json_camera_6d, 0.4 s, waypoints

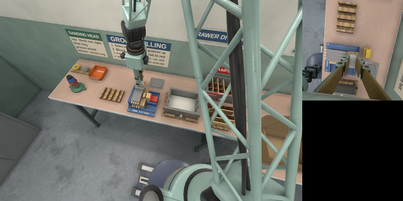R -75 -122 813, 0 54 84, 24 -82 52, 24. Camera 761, 0 -53 -85
{"arm": {"position": [-0.075, -0.122, 0.813], "rotation": [-0.971, -0.199, 0.132, 0.238, -0.817, 0.524], "gripper": 0.024}}

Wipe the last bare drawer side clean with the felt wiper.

{"arm": {"position": [-0.075, -0.118, 0.816], "rotation": [-0.971, -0.197, 0.136, 0.239, -0.832, 0.500], "gripper": 0.012}}
